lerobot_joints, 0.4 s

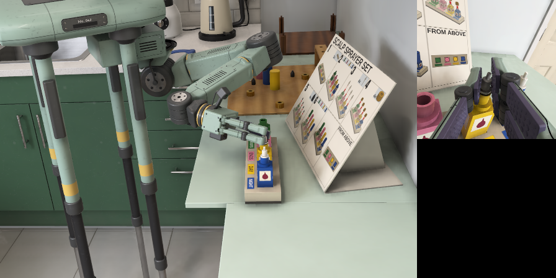R joints 33 105 92 131 -19 -103 61, 295 -565 1027, 52 -85 -10, -81 -52 28, 11. Torso joints 603. Base. Camera -245 -1577 1585, 33 83 -44, 91 -40 -7
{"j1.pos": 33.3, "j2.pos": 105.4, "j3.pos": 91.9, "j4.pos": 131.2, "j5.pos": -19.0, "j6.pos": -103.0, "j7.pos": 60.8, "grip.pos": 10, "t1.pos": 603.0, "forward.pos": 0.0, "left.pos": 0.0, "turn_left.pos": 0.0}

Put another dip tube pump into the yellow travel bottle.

{"j1.pos": 33.3, "j2.pos": 105.4, "j3.pos": 92.0, "j4.pos": 131.2, "j5.pos": -19.0, "j6.pos": -103.0, "j7.pos": 60.7, "grip.pos": 25, "t1.pos": 603.0, "forward.pos": 0.0, "left.pos": 0.0, "turn_left.pos": 0.0}
